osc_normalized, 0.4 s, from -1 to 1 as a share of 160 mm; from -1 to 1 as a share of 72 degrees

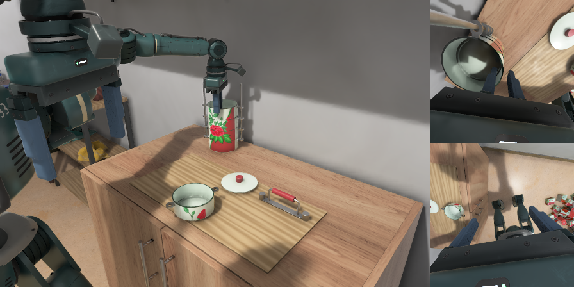R 352 17 383, 0 0 -100, 0 -100 0, 110. L 211 740 180, 0 1 -100, 12 -99 -1, 24. Base. Camera 656 -242 553, -38 82 -43, 91 41 -3

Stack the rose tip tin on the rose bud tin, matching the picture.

[0.000, 0.000, 0.000, 0.000, 0.000, 0.000, -1.00, 0.118, -0.363, 0.145, -0.003, -0.007, 0.074, 0.57, 0.000, 0.000, 0.000]
